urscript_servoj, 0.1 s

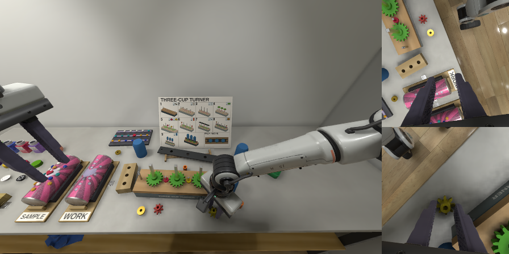R joints 97 14 -122 109 -93 59 -43, 355 -42 29, 0 0 -100, 69 73 -1, 33. L joints 134 84 -97 129 -61 115 -43, 270 350 328, 0 0 -100, -100 7 0, 37. Torso joints 390. Base. Head 10 38. Camera 155 14 572, 78 13 -61, 17 -99 0
servoj([1.6996, 0.2396, -2.1309, 1.9022, -1.6194, 1.0346, -0.7434]) # right
rq_move(189) # right
servoj([2.3444, 1.4658, -1.6852, 2.2487, -1.0642, 2.0127, -0.7481]) # left
rq_move(181) # left
set_torso([0.390])
set_base([0.000, 0.000, 0.0000])
set_head([0.1667, 0.6618])

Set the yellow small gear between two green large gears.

servoj([1.6896, 0.2358, -2.1365, 1.8969, -1.6323, 1.0283, -0.7383]) # right
set_base([0.000, 0.000, 0.0002])
set_head([0.1641, 0.6624])
